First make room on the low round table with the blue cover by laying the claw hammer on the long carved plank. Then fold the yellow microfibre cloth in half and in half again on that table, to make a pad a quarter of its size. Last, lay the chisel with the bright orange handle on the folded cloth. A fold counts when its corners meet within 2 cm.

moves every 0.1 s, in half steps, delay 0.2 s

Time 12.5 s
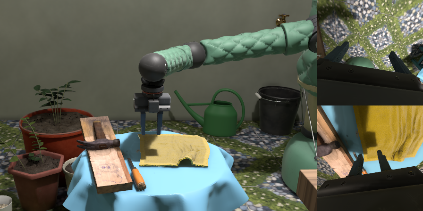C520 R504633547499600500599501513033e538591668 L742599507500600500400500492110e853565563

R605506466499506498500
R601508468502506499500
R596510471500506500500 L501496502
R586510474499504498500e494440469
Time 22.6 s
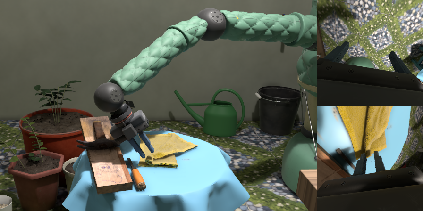C520 R496642534554584503584446502022e548552621 L742599507500600500400500492110e853565564

R513470518503512510500e482490549
R519478521503512510500e477504561
R520480523502512508500e478514563
R523484524502512508500e477528561
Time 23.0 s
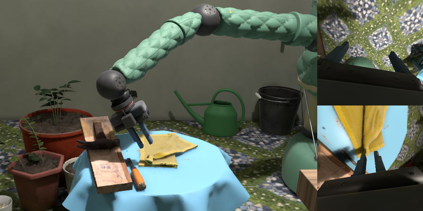C520 R496636537548588500587452493022e543550635 L742599507500600500400500492110e853565564

R526488525502512508500e480542566
R526492526505510509500e482568565
R529494527505510509500
R529496527503512510503
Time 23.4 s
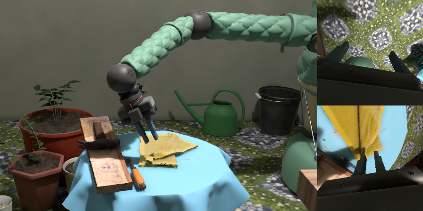C520 R501634541542591498589458485022e538561652 L742599507500600500400500492110e853565563

R536498528502516512500
R542498534506520515500e504590555
R547498542507522517500e507576556
R553496545506524519500e510568561
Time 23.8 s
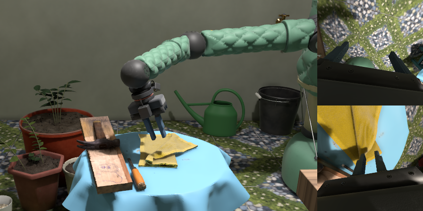C520 R507635547534594496590467473025e537585666 L742599507500600500400500492110e853565563

R555498549506526519500e511562556
R555498549507528521500e512550553
R553498548507528521504
R554500550507528521500
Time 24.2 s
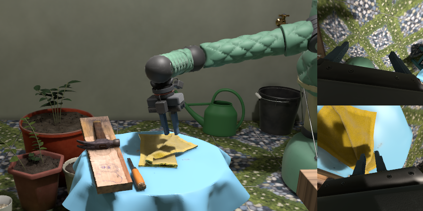C520 R518635556518598496587482455025e540599679 L742599507500600500400500492110e853566563

R554504550508526518500
R553508548506522515500
R547510542504518511500
R535508529502512508500
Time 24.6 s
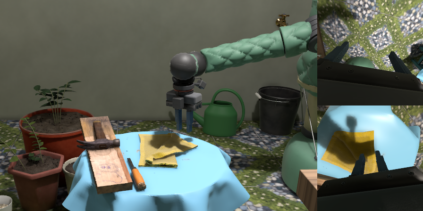C520 R529636566504600499579496439029e543607689 L742599507500600500400500492110e853566563

R521504516503506505500
R509500508
R502498503
hold
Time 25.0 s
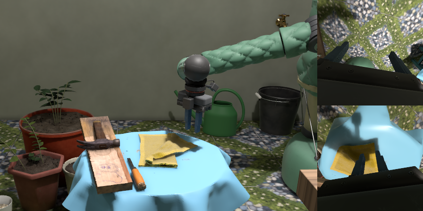C520 R534638570499600500575501434029e544610693 L742599507500600500400500492110e853566563

hold
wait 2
R499498498
hold
hold
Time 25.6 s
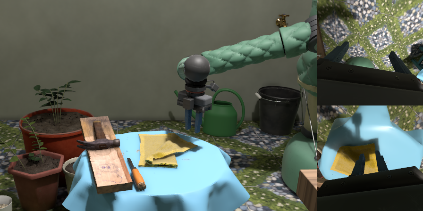C520 R534638570500600500575500434029e544610693 L742599507500600500400500492110e853566563

hold
R501508502
R501524502500502500500e499496503
R499540503e500498504
R499548503500504500500
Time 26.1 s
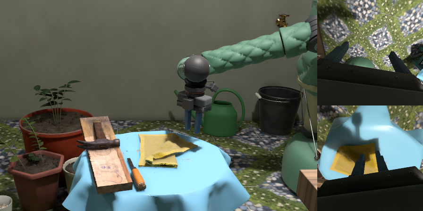C520 R533639570500600500575500434029e544610693 L742599507500600500400500492110e853566563

R502544503
R503530501
R501522502
R501518502
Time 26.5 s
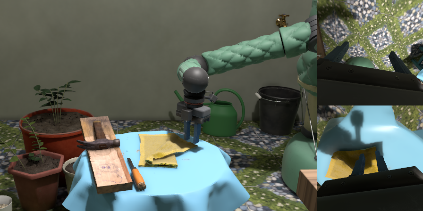C520 R533649570500600500574500433029e545612695 L742599507500600500400500492110e853565563

R500510500
hold
R501500502
R501500502500500500497
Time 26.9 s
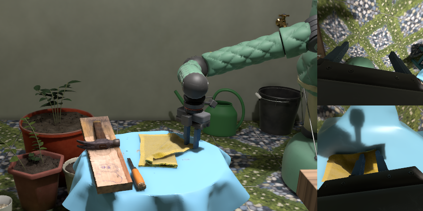C520 R533652570500600500574500433029e545612695 L742599507500600500400500492110e853565563

hold
hold
R501500502500500500497
hold
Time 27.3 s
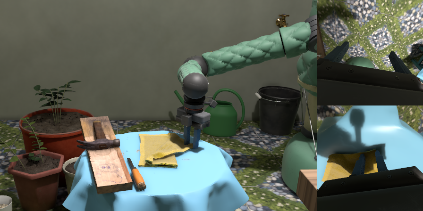C520 R533652570500600500574501433026e545612695 L742599507500600500400500492110e852566563

hold
R501500502499500498497
hold
R501500502500500500497
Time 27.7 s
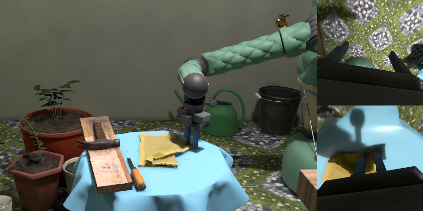C520 R533652570500600501574501433021e545612695 L742599507500600500400500492110e852565563

hold
hold
R501500502500500500497
hold
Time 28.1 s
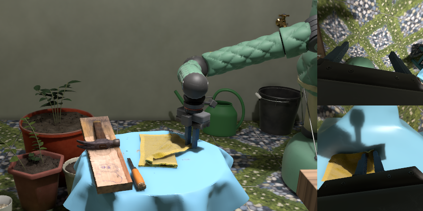C520 R533652570500600500574501433018e545612695 L742599507500600500400500492110e852565563

R501500502500500500497
hold
R501500502500500500497
hold
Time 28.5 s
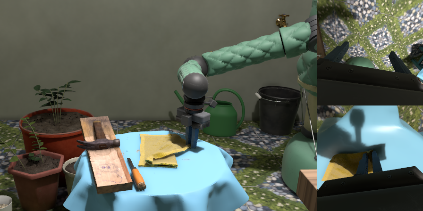C520 R533652570500600501574501433012e545612695 L742599507500600500400500492110e852565563

R501500502499500498497
hold
hold
hold
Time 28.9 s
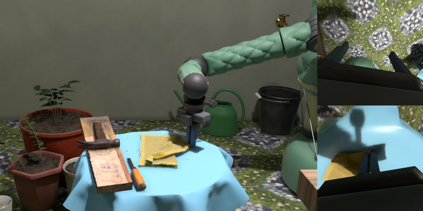C520 R533652570500600500574500433004e545613695 L742599507500600500400500492110e852565563

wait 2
R498486501500498500500
R495472503499496498500
R489450504499492494500
R481434506500488491500e491482489
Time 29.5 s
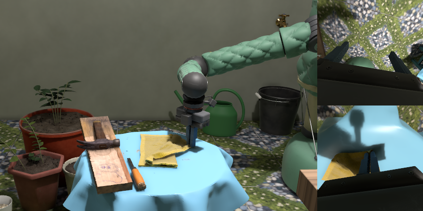C520 R533650570501600500575500434004e545612695 L742599507500600500400500492110e852566563

R473432509499482487500e490480487
R466442513497476483500e491480489
R458452515495472480500e488464495
R453458518494470478497e486458496
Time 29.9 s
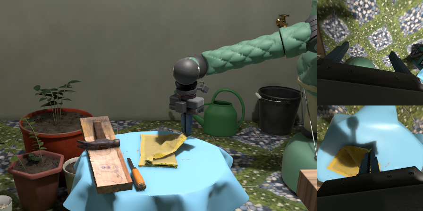C520 R527638572510599500582492443004e544610693 L742599507500600500400500492110e853566563

R449466520494468478500e490470490
R447472521494468478500
R445484524493468479507
R445496529490470478500e492478491
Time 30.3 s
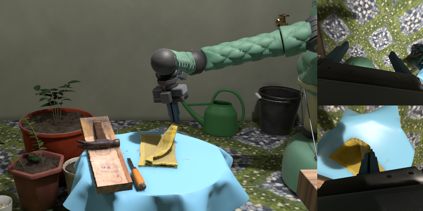C520 R517632576526597500590476463003e542604692 L742599507500600500400500492110e853565563

R444510532489470476500e491468496
R445518533487472477500e491472492
R448526534487472477500
R455532530488474479500
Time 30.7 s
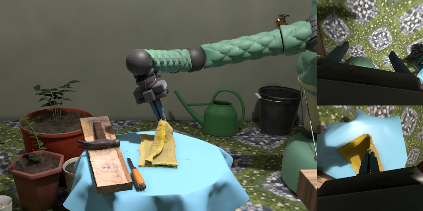C520 R505634582542591500590458486004e541600692 L742599507500600500400500492110e853566563

R464536525493482483500
R472536520496490489500
R481530515498494492500
R488524511
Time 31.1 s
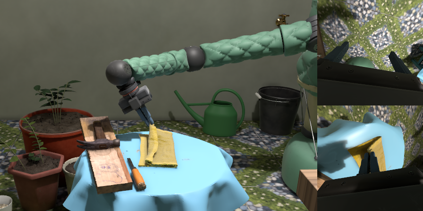C520 R496642587554584501584446500004e541600689 L742599507500600500400500492110e853566563

R495512507499498498500
R499502503
hold
hold
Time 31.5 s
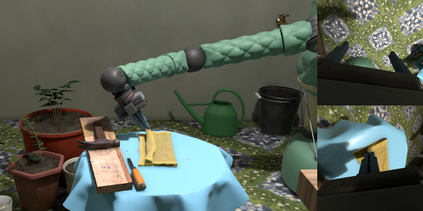C520 R494645589556583502583444502004e541600688 L742599507500600500400500492110e853566563

hold
R501496502500500500518
hold
hold
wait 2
